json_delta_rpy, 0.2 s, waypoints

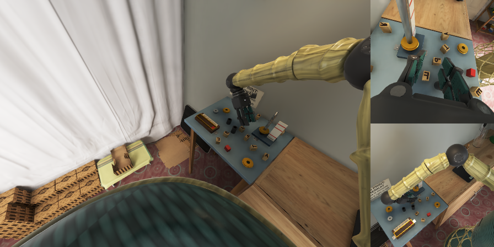R 700 109 99, -21 -68 -71, -95 30 0, 42. Camera 109 53 599, 51 45 -74, 66 -75 0

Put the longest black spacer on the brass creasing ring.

{"arm": {"position": {"x": -28.0, "y": 24.3, "z": 1.8}, "rotation": {"roll": 0.4, "pitch": 0.4, "yaw": -3.0}}}
